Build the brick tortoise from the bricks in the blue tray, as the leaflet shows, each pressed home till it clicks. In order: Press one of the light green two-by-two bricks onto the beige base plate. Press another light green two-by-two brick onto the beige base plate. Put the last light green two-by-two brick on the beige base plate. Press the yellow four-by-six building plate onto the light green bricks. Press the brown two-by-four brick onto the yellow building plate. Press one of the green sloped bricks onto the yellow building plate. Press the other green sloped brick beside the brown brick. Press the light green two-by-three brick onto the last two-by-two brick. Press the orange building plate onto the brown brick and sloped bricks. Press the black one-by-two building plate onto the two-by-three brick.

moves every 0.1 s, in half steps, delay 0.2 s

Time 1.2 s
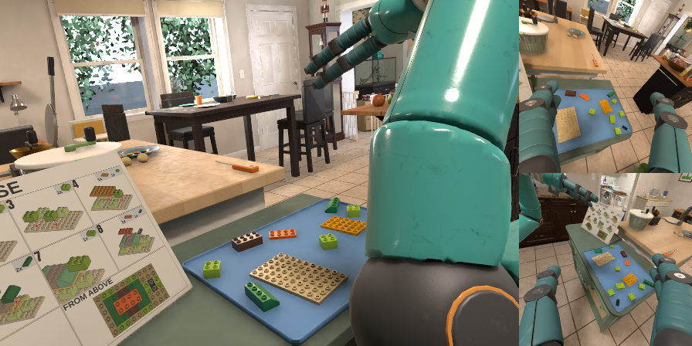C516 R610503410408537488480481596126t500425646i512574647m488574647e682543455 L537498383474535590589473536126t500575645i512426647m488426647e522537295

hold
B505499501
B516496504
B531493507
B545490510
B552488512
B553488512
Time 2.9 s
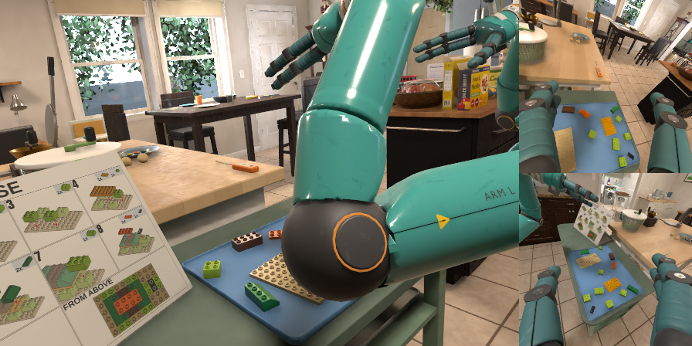C516 R594503440409537483474482595126t500425646i512574647m488574647e665543489 L523498409469535588587473541126t500575645i512426647m488426647e514537321

L499522504500500498500t500497500i500503500m500503500
L497550512501498494500t500489500i500511500m500511500
L499576520500496490500t500488500i500512500m500512500
L504592526497494485500t500489500i500511500m500511500
L509600531495492478500t500492500i500511500m500511500
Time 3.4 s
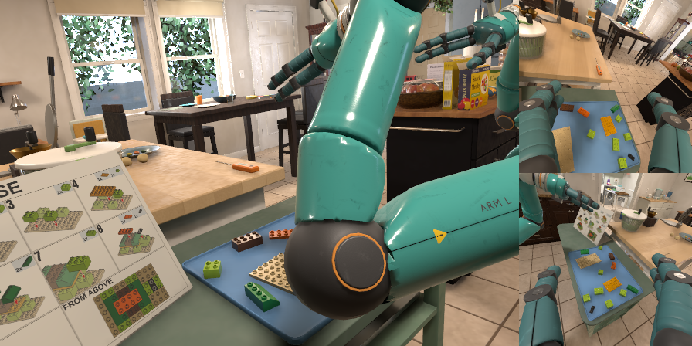C516 R594503440409537483474481595126t500425646i512574647m488574647e664543489 L523507411469536588585469542113t500566646i512435647m488435647e514545321

L512602536494490474500t500494500i500511500m500511500e510532490
L515602542491486469500t500495500i500511500m500511500e508462457
L520598546487486466500t500494500i500511500m500511500e501410451
L525586545484486470500t500493500i500511500m500511500e491400488
L527574545484486472500t500492500i500511500m500511500e485394521
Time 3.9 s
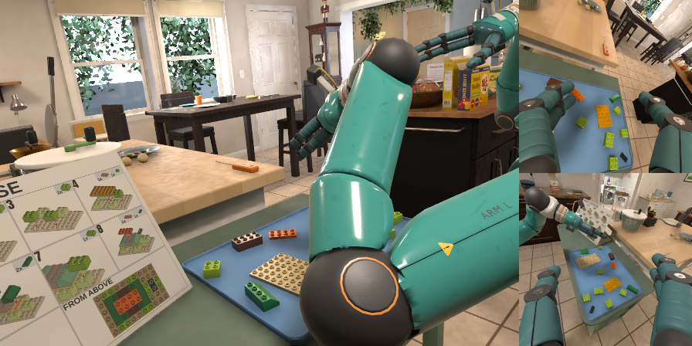C516 R594503440409537483474481595126t500425646i512574647m488574647e664543489 L527535422471549582570453553088t500556646i512451647m488451647e516543314

L523560542483488476500t500492500i500511500m500511500e491380529
L516540528486492480500t500491500i500512500m500512500e501402533
L508524518491492486500t500491500i500511500m500511500
L509520516492492490500t500491500i500505500m500505500e485512546
L510520521490494490500t500490500i500504500m500504500e479540555
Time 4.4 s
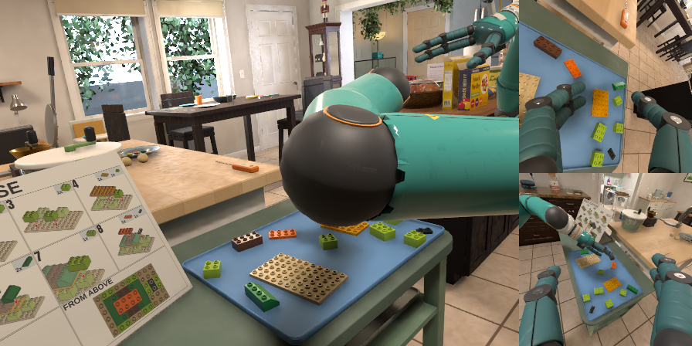C516 R594503440409537483474481595126t500425646i512574647m488574647e665543489 L532550431475565572554448566059t500544646i512467647m488467647e514520321

L512522521490494490500i500501500m500501500e483544558
L512522519492494490500t500494499i500507499m500507499e488546555
L519526527488492489500t500496500i500501500m500501500e487550573
L534542549476486480500t500492498i500506498m500506498
L549550573469482474500t500497500i500498500m500498500
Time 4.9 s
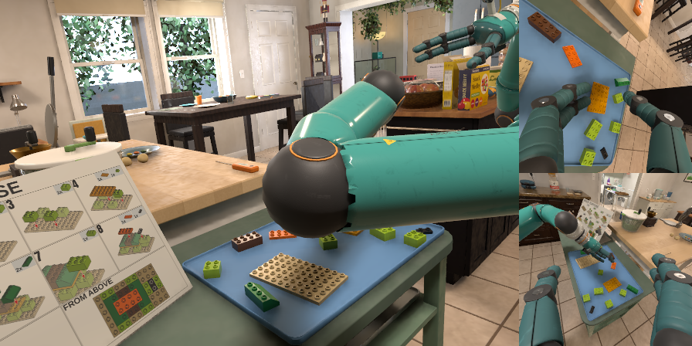C516 R594503440409537483474481595126t500425646i512574647m488574647e664543489 L535556436477573564544449574043t500533646i512473647m488473647e510532338

L560546579468482476500
L559532573471482481500
L552518559478486487500e533502608
L543510547486492491500e528490576
L531504534493496494500
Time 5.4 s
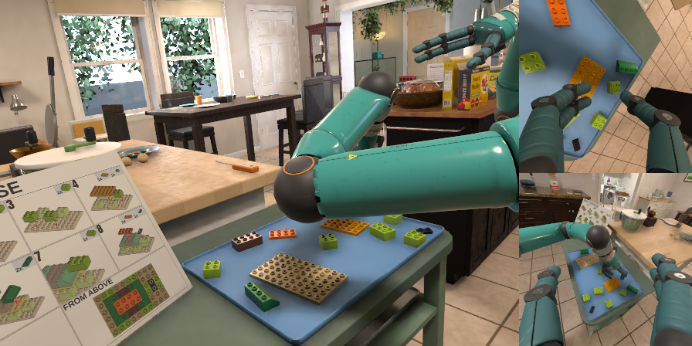C516 R594503441409537483474481595126t500425646i512574647m488574647e664543489 L550566455485591539522464591041t500530645i512471646m488471646e515542377

L519502523497498497500
L510500510
hold
L500500500
hold
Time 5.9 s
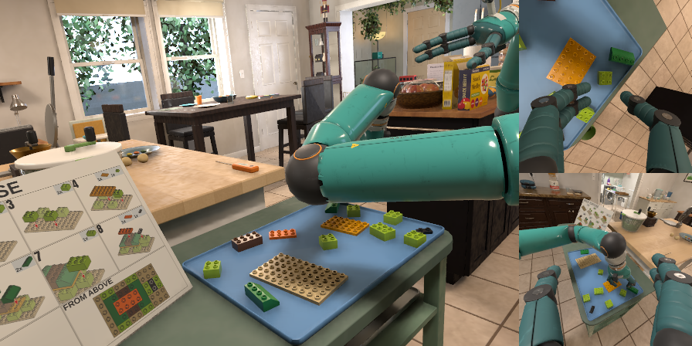C516 R594503440409537483474481595126t500425646i512574647m488574647e664543489 L555567460487593535519468593041t500530646i512471646m488471646e518541385

L497504505496500499500
L494520517486500497500
L491536531475500492500
L488546534462500487500e528482549
L489552530456502486500e533466555
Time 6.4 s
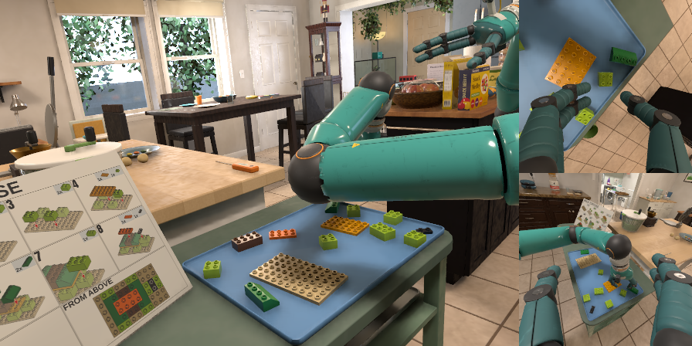C516 R594503440409537483474481595126t500425646i512574647m488574647e664543489 L553571463490596526518477595041t500530646i512471646m488471646e521541389

L493552523463502490500e532478548
L495552513473500492500e527502535
L497546503
L498530502498500500500
L498516500
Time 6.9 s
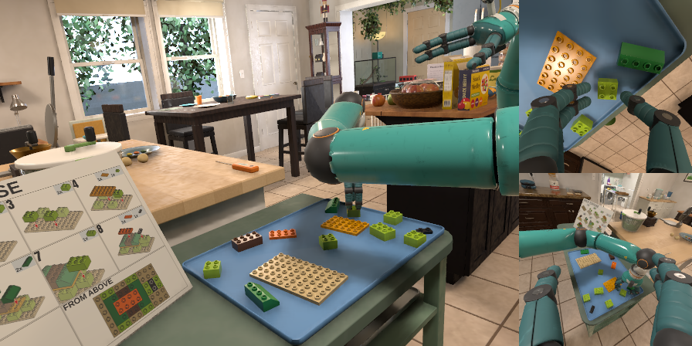C516 R594503440409537483474481595126t500425646i512574647m488574647e664543489 L552585468500600496518504598041t500530646i512471646m488471646e528539400

L500506500
hold
hold
hold
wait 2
L502502500t500494500i500506500m500506500
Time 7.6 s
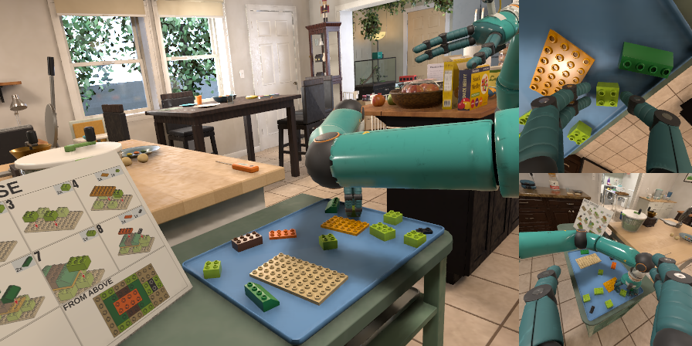C516 R594503440409537483474481595126t500425646i512574647m488574647e664543489 L552587468499600497518503598041t500530646i512471646m488471646e528540400

L503502503t500488500i500512500m500512500
Lt500488500i500512500m500512500
L502498500t500496499i500503499m500503499
L500486500t500485494i500510496m500510496
L497474497502500500500t500474487i500519492m500519492
L482466480511504505500t500470484i500523490m500523490
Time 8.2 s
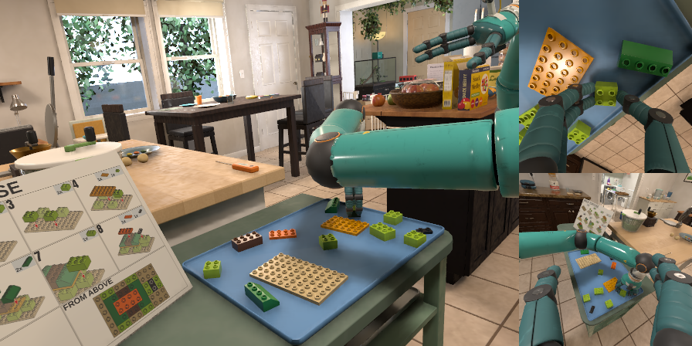C516 R594503440409537483474481595126t500425646i512574647m488574647e664543489 L552586468499600497518503598027t500523646i512478647m488478646e528539400

L467466458521508509500t500471486i500523491m500523491
L452476442532514513500t500471486i500525490m500525490
L444486432539518519500
L439492425537522525500
L438494422531524527500
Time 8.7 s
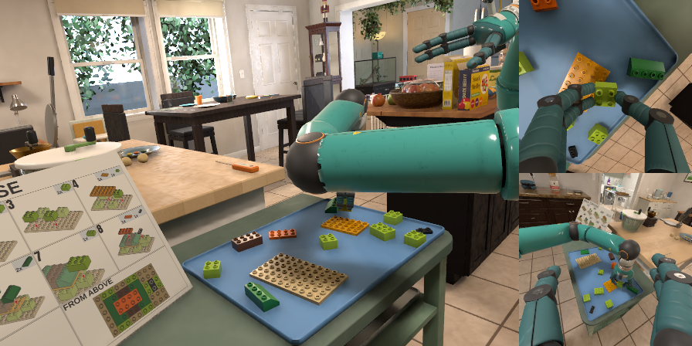C516 R594503440409537482474481595126t500425646i512574647m488574647e664543489 L542579457489597520528484595025t500521644i512478646m488478646e515536379

L436496420513526523500
L434498421496526519500
L431500425479526510500
L431500427467524501500
L432500431459522491500
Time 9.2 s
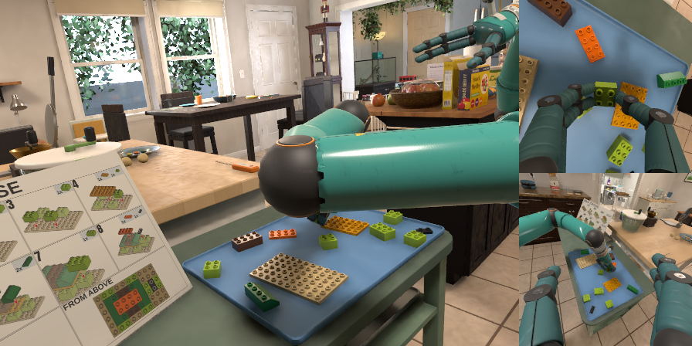C516 R594503440409537482474481595126t500425646i512574647m488574647e664543489 L524578436478593531553485583025t500521644i512478646m488478646e509529348

L435502434456520484500
L440504439463516481500
L448508447471512483500
L464514461482506490500
L479520477491504494500
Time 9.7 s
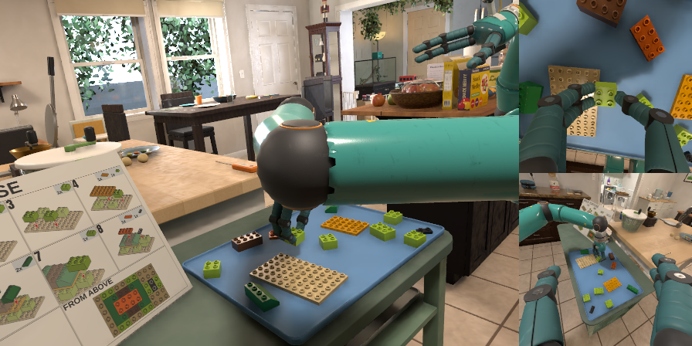C516 R594503440409537483474481595126t500425646i512574647m488574647e664543489 L508579418494600500566503575025t500521644i512478646m488479646e509525343

L490518490
L497512497
L500508500500500502500
hold
L502502500
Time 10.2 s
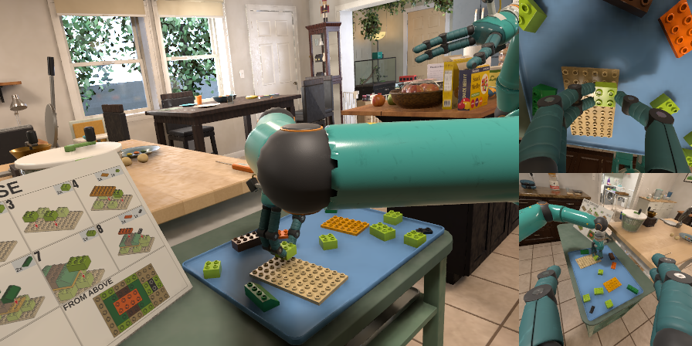C516 R594503440409537483474481595126t500425646i512574647m488574647e664543489 L505583414497600496568505573025t500521644i512478646m488479646e509526342

L500502500
hold
hold
hold
L503504505
L505506507
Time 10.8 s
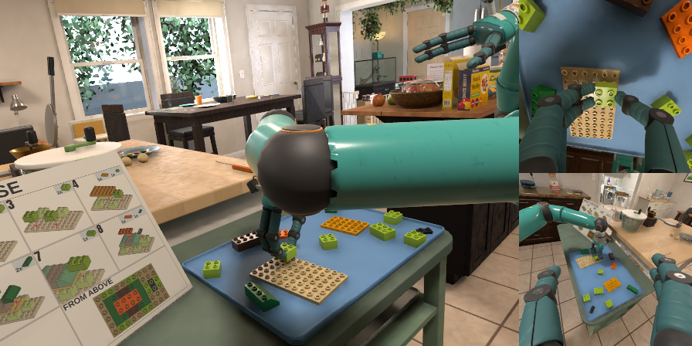C516 R594503440409537483474481595126t500425646i512574647m488574647e664543489 L505584414497600496568505573025t500521644i512478646m488479646e509526342

L503506505498500500500
hold
L500502500
L500502500
hold
L500504500
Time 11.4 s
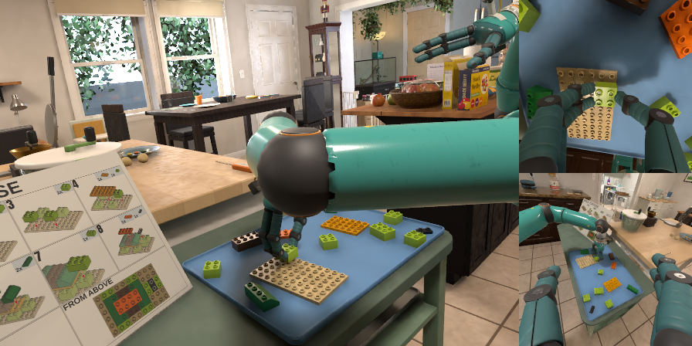C516 R594503440409537483474481595126t500425646i512574647m488574647e664543489 L506585415497600495568505573025t500521644i512478646m488479646e509527343

L500506500
L500508500
L500510500
L500516500
L500520500
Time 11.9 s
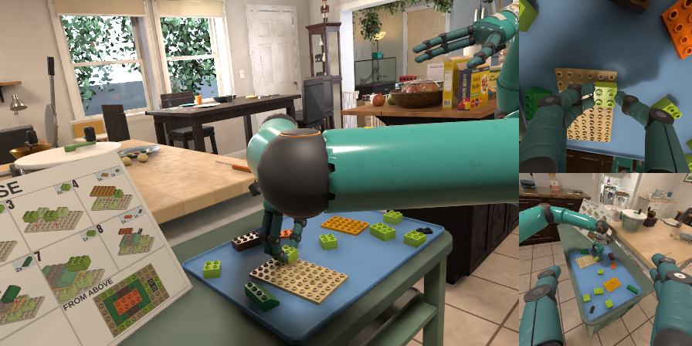C516 R594503440409537483474481595126t500425646i512574647m488574647e664543489 L506586415497600496568505573025t500521644i512478646m488478646e509528343

L500522500
L500520500
hold
L500520500
hold
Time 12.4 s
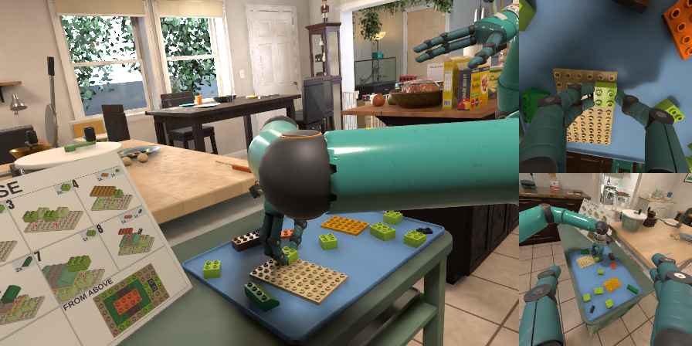C516 R595503440409537483474481595126t500425646i512574647m488574647e664543489 L506587415496600496568506573025t500520644i512478646m488478646e509528343

hold
L500514500t500485494i500513496m500513496
L500508500t500501500i500501500m500501500
L500506500t500501500i500499500m500499500e500492498
L500504500t500502500i500498500m500498500
L500500500t500503500i500497500m500497500
L500496500t500505500i500495500m500495500
L500478500t500506500i500495500m500495500
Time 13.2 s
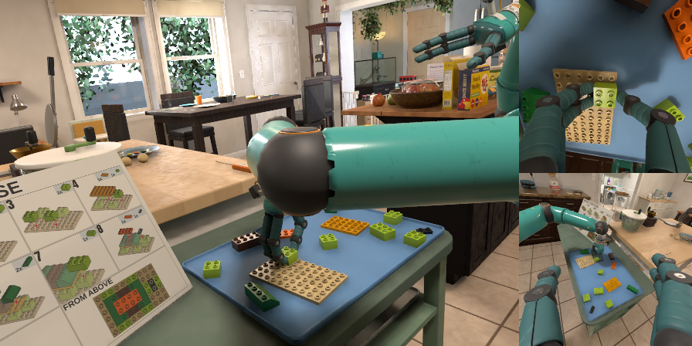C516 R594503440409537483474481595126t500425646i512574647m488574647e665543489 L506587415497600495568505573031t500524645i512476646m488476646e509527343

L504460501503500503500t500505501
L526444502512502509500
L553438502523504517500
L582452502533508524500
L602472503537510525500
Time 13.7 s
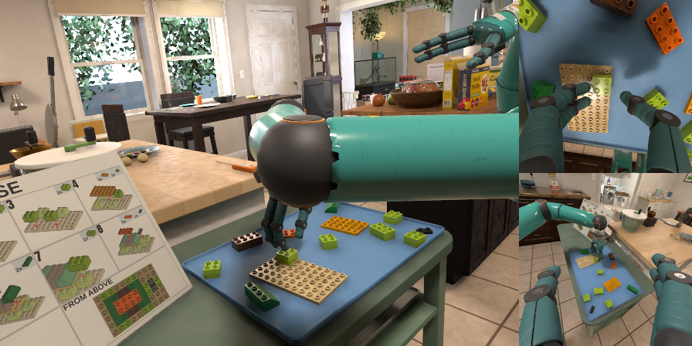C516 R594503440409537483474481595126t500425646i512574647m488574647e664543489 L512576416490599505568504573042t500530645i512471646m488471646e510521339

L612484505527512514500
L613492507512514501500
L610496511497514487500
L610498511484512480500e492526590
L610500511477512483500
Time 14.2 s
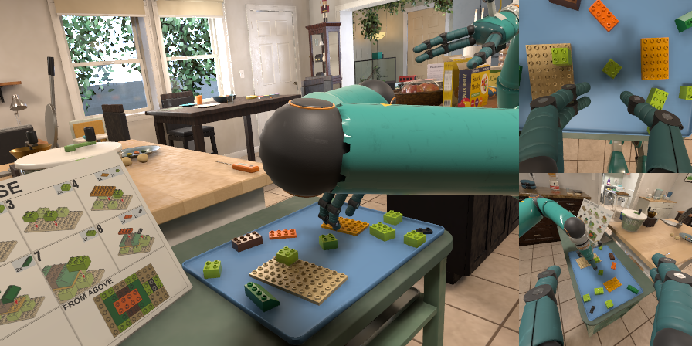C516 R594503440409537483474481595126t500425646i512574647m488574647e664543489 L540571418483595525576497565042t500530645i512471646m488471646e510521341

L610502511478512487500
L606504510485510493500
L597510508493506496500
L568520507498504500500
L536528506
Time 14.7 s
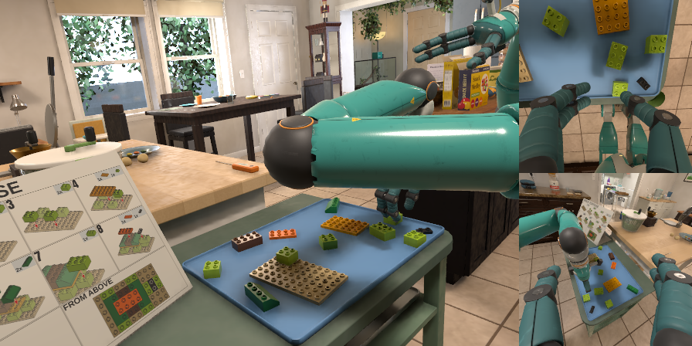C516 R594503440409537483474481595126t500425646i512574647m488574647e664543489 L569572421493599512581499558042t500530645i512471646m488471646e512528371

L512520503
L502508500
hold
hold
L494516507492502498500
L491530512482502496500
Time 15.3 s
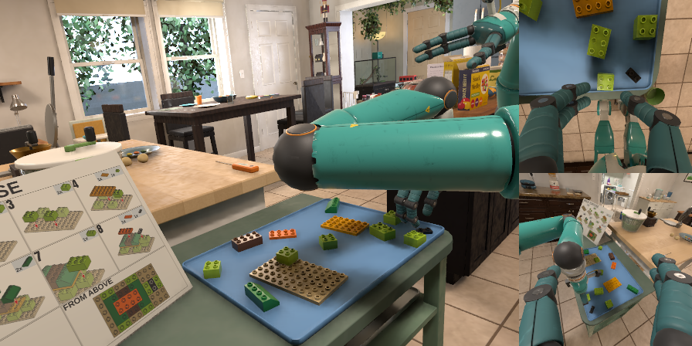C516 R594503440409537483474481595126t500425646i512574647m488574647e665543489 L574576421493599512582499558042t500530645i512471646m488471646e514532376

L491540512481502496500
L494542507484500496500
L498534502492500498500
L500524500
L500514500500500500500
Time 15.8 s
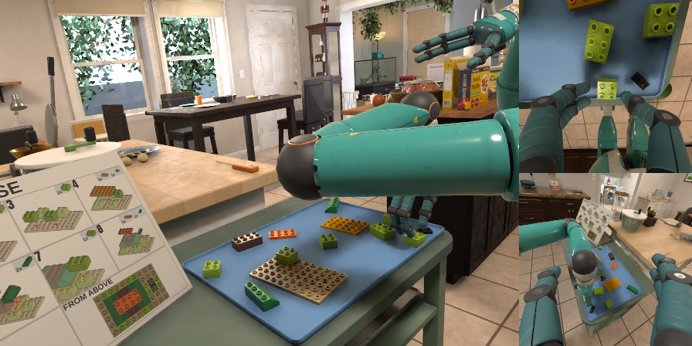C516 R594503440409537483474481595126t500425646i512574647m488574647e665543489 L572585423497600498582504557042t500530645i512471646m488471646e515537379

L500508500
hold
hold
hold
Lt500492500i500508500m500508500
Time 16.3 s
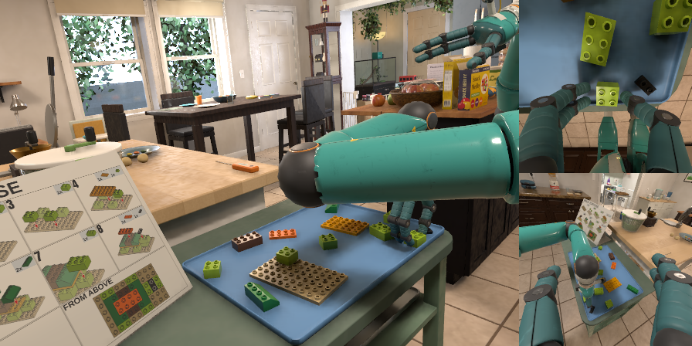C516 R594503440409537483474481595126t500425646i512574647m488574647e664543489 L572588423497600498582504556042t500530645i512471646m488471646e515539378

Lt500488500i500511500m500511500
Lt500488500i500511500m500511500
Lt500496499i500503500m500503500
Lt500486494i500510496m500510496
Lt500475487i500519492m500519492
Lt500470484i500523490m500523490
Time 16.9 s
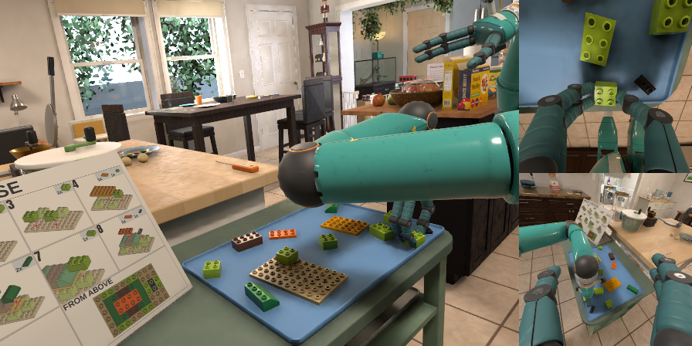C516 R594503440409537483474481595126t500425646i512574647m488574647e665543489 L572588423497600498582504557027t500522646i512478647m488478647e515539378

Lt500471486
L500492500i500525490m500524490e500488502
L500476500t500471486
L483466494504498501500
L455464483510496500500
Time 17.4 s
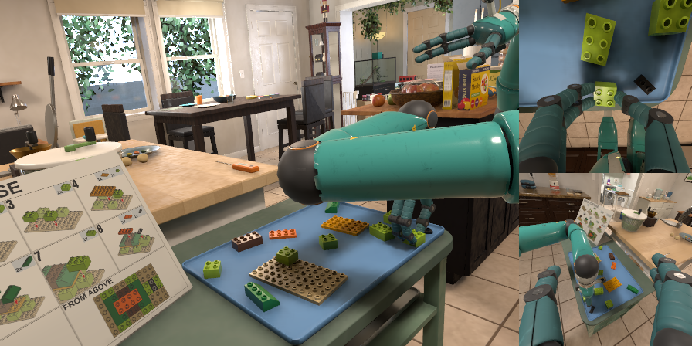C516 R594503440409537483474481595126t500425646i512574647m488574647e664543489 L572586423497600498582504557025t500520644i512478646m488478646e515536379

L426470473516494502500
L405482466521490505500
L395490464523486509500
L394496461516484512500
L393498463504484509500
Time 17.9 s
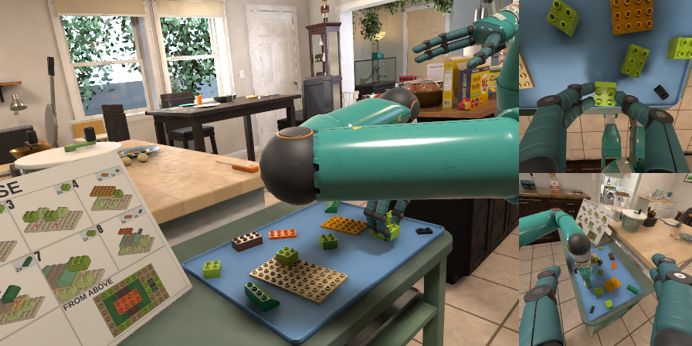C516 R594503440409537482474481595126t500425646i512574647m488574647e664543489 L552579416493599513578497563025t500520644i512478646m488478646e509527351

L391500465493486503500
L396504468482486496500
L408506471476488488500
L429512478478492487500e501496496
L452518485485496493500
